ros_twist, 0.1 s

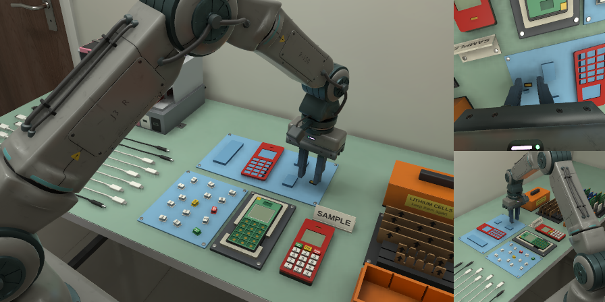R 633 -176 39, -1 1 -100, 1 100 1, 26. Base. Camera -50 -434 588, 67 47 -57, 58 -82 0

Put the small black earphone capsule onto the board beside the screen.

twist: {linear: {x: 0.016, y: -0.005, z: -0.009}, angular: {x: 0.00, y: 0.00, z: 0.00}}
gripper: {position: 0.026}
cmd_vel: {linear: {x: 0.000, y: 0.000}, angular: {z: 0.00}}
